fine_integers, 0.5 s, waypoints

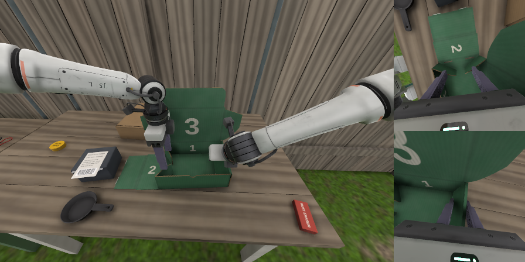R 519 -91 48, 59 4 -80, 5 -100 -2, 34. L 480 124 87, 0 0 -100, 100 1 0, 78. Base. Camera 153 2 471, 78 1 -62, 2 -100 0
51883,-9066,4830,-29527,-624,-9731,3441,47968,12377,8693,22020,22347,-9,7831,0,0,0

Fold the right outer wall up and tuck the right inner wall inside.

52891,-10219,3900,-28984,-358,-11969,0,47962,12460,7483,22101,22318,3,7907,-4,-11,-6
